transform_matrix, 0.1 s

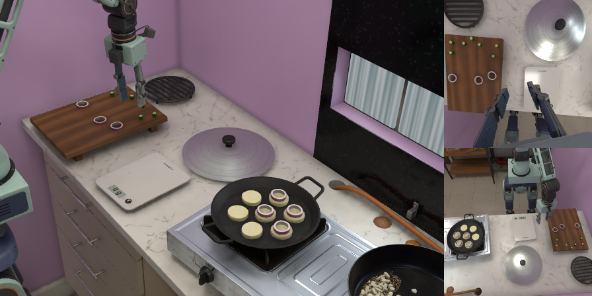R 491 117 213, 6 2 -100, 35 -94 0, 50. Base. Camera -231 -1235 1101, 50 65 -57, 80 -60 2
matrix: 0.934 0.351 0.064 0.491 0.351 -0.936 0.021 0.117 0.067 0.003 -0.998 0.213; gripper: 0.050
base: 0.000 0.000 0.000

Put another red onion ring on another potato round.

matrix: 0.889 0.454 0.060 0.487 0.453 -0.891 0.035 0.170 0.069 -0.004 -0.998 0.213
